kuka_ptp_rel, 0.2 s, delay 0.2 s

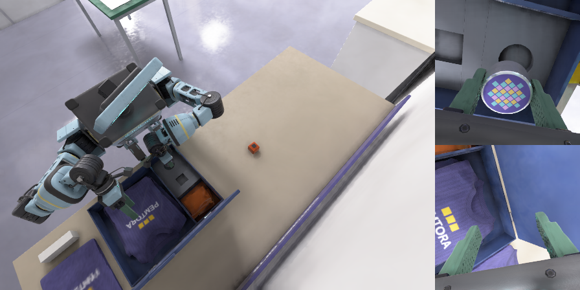R joints 149 40 -74 102 84 -101 -29, 557 -197 1137, 57 -1 -82, 82 0 57, 70. L joints 137 16 -89 117 104 -88 11, 370 9 906, 0 1 -100, -100 0 0, 55. Torso joints 306. Base. Camera 871 -13 1850, -37 25 -89, 66 75 -6

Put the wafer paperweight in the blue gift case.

L: PTP_REL {A1 -0.35, A2 0.00, A3 -0.23, A4 0.46, A5 -0.55, A6 0.43, A7 0.44}
L: GRIP(45.5)
